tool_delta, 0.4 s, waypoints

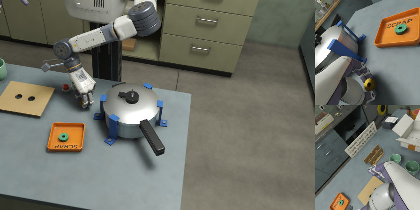R -449 622 1005, 50 58 -65, -87 33 -37, 96, tips 15 -12 123, 21 106 124, 4 106 125, -13 107 122, -28 104 102. L -211 958 910, 0 100 0, -71 0 70, 22, tips 16 -28 124, 24 -66 125, 6 -65 125, -10 -40 58, -21 -40 53. Camera 1777, 7 72 69, 100 -9 0

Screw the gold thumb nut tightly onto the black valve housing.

R500500500 L499498435500500497485t502483495i498510497m500507497r500498498l500499499
